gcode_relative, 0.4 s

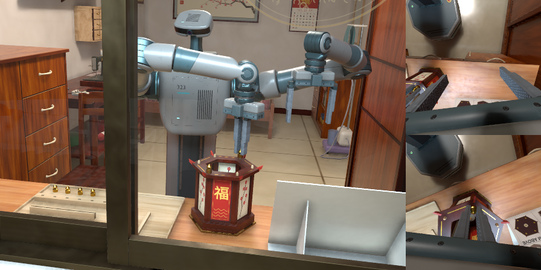R 524 143 225, 0 0 -100, 66 75 0, 14. L 463 379 322, 0 0 -100, 0 100 0, 128. Base. Camera 1818 -69 655, -96 6 -28, 5 100 4

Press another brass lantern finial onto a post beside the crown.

T1 G91 G1 X-0.4 Y0.1 Z-12.7 A0.0 B0.0 C0.0 S0.2
T2 G91 G1 X-0.4 Y-0.1 Z0.2
